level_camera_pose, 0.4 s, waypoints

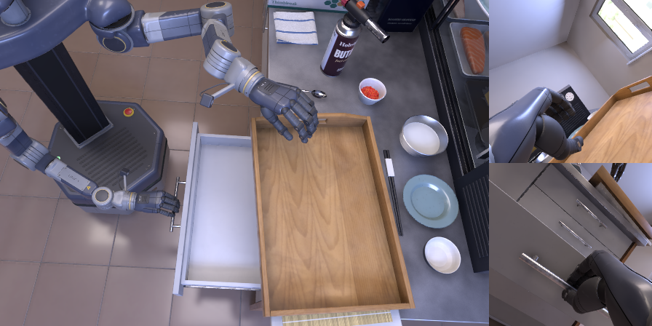R -171 1163 360, 72 70 -4, 70 -72 -1, 0, tips 14 38 124, 18 51 124, 3 49 125, -12 53 122, -29 52 109. L 153 647 360, 58 64 -49, -49 77 42, 38, tips 15 -20 124, 21 -73 125, 4 -73 125, -12 -74 122, -28 -76 109. Camera 1637, 6 91 41, 100 -6 0
R457791340572570496570428499000t500500500i500500500m500500500r500500500l500500500 L538662340558564451451577542038t500500500i500500500m500500500r500500500l500500500

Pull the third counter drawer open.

R434790341569572497572431497000t505535482i502485493m502491494r501495498l502497499
